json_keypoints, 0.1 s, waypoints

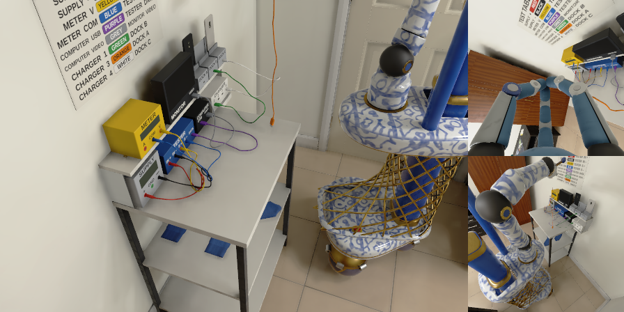R 484 137 1394, 80 55 -23, -18 -13 -97, 3, tips 0 -8 145, 10 3 146, -10 4 146. Base. Camera 467 1266 1749, 11 -73 -67, -99 -11 -4
{"arm": {"points": [387.7, 70.7, 1420.9, 485.9, 138.8, 1404.9, 481.6, 135.7, 1382.3], "thumb": [0.0, -7.9, 144.5], "index": [9.7, 2.9, 146.3], "middle": [-10.2, 3.8, 146.2]}, "base": [0.0, 0.0, 0.000]}

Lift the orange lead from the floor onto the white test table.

{"arm": {"points": [395.2, 53.4, 1419.0, 493.8, 120.0, 1400.3, 489.9, 117.3, 1380.8], "thumb": [0.0, -6.5, 143.7], "index": [3.2, 1.8, 143.3], "middle": [-3.9, 2.5, 143.4]}, "base": [0.0, -0.4, 0.000]}
